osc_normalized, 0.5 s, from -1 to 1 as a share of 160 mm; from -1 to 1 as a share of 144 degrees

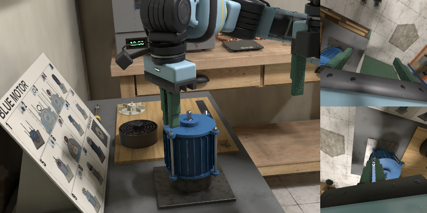R 633 -25 184, 0 0 -100, 24 -97 0, 9. L 430 144 251, 0 0 -100, 0 100 0, 110. Base. Camera 837 624 479, -25 -90 -36, -95 29 -6

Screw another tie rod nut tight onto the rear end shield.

[0.009, 0.009, -0.108, 0.000, 0.000, 0.000, 0.88, 0.000, 0.000, 0.000, 0.000, 0.000, 0.000, -1.00, 0.000, 0.000, 0.000]
